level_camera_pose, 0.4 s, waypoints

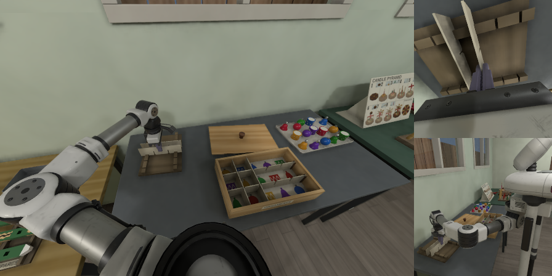R -234 519 457, -1 100 -1, 13 -1 -99, 2. Base. Camera 582, 0 70 72, 100 0 0
R441630364499600499513499401002 B500500500

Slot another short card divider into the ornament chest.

R448612363500600499513499401000
